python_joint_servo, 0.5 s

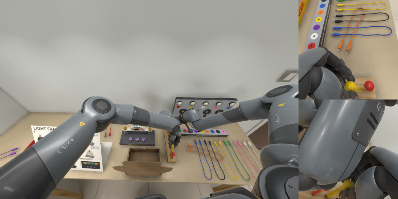R joints 76 72 -128 100 21 12 46, 501 -236 123, 3 0 -100, 44 90 1, 10, tips 16 33 123, 25 60 124, 6 58 124, -14 42 56. L joints 90 0 -107 72 113 -41 11, 384 -208 135, -41 29 -86, -23 88 41, 12, tips 16 -31 123, 25 -62 124, 6 -59 124, -14 -43 57. Torso joints 819. Base. Camera 133 -15 781, 73 -13 -67, -17 -99 0
right.servo_j([1.322, 1.250, -2.227, 1.749, 0.370, 0.205, 0.807])
right.gripper.move(0.010)
right.move_thumb(0.016, 0.033, 0.123)
right.move_index(0.025, 0.060, 0.124)
right.move_middle(0.006, 0.058, 0.124)
right.move_ring(-0.014, 0.042, 0.056)
left.servo_j([1.566, -0.006, -1.859, 1.253, 1.972, -0.714, 0.197])
left.gripper.move(0.012)
left.move_thumb(0.016, -0.031, 0.123)
left.move_index(0.025, -0.062, 0.124)
left.move_middle(0.006, -0.059, 0.124)
left.move_ring(-0.014, -0.043, 0.057)
torso.move(0.819)
base.move(0.000, 0.000, 0.000)

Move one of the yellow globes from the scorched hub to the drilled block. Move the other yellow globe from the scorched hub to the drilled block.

right.gripper.move(0.000)
right.move_thumb(0.019, 0.048, 0.118)
right.move_index(0.024, 0.047, 0.119)
right.move_middle(0.006, 0.055, 0.123)
right.move_ring(-0.013, 0.043, 0.056)
left.servo_j([1.614, 0.031, -1.861, 1.378, 1.848, -0.653, 0.039])
left.gripper.move(0.000)
left.move_thumb(0.020, -0.052, 0.116)
left.move_index(0.024, -0.044, 0.118)
left.move_middle(0.006, -0.054, 0.122)
left.move_ring(-0.013, -0.043, 0.057)
